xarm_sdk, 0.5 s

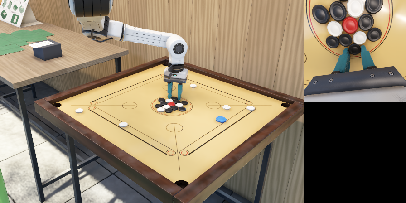R 766 76 16, 0 0 -100, -54 84 0, 32. Base. Camera -151 -767 626, 60 65 -46, 73 -68 0
arm.set_servo_cartesian([765.7, 76.3, 15.7, 179.9, -0.1, -147.4])
arm.set_gripper_position(288)
base.move(0.0, 0.0, 0.0)

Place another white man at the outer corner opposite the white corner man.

arm.set_servo_cartesian([765.8, 77.3, 21.6, 179.9, -0.1, -147.4])
arm.set_gripper_position(418)
